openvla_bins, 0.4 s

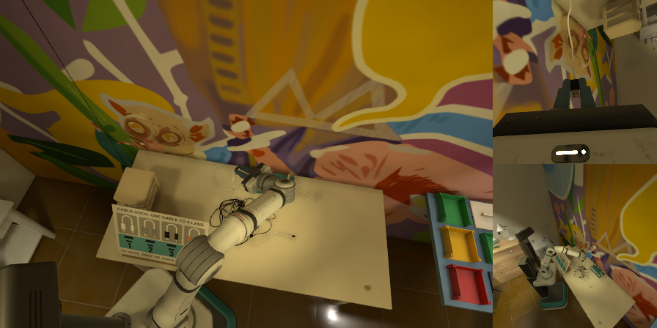R -25 24 1120, -67 -30 68, -66 65 -38, 14. Base. Camera 2194, 6 -48 -87

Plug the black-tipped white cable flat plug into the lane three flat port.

131 123 116 134 121 139 0 128 128 128
